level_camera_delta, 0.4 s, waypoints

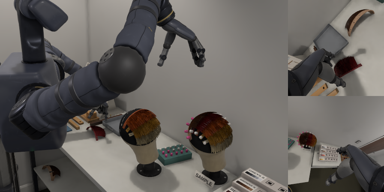R 115 231 896, 0 100 0, 98 0 21, 96, tips 15 -12 123, 21 106 124, 4 106 125, -13 107 122, -28 104 102. L -240 745 1580, -28 94 -17, -81 -33 -49, 64, tips 15 7 125, 15 -100 126, 6 -44 74, -10 -40 66, -22 -39 59. Base. Camera 849, 1 36 93, 100 -3 0

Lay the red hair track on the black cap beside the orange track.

R500500500 L500567502500500500499t500500500m500500500l500500500
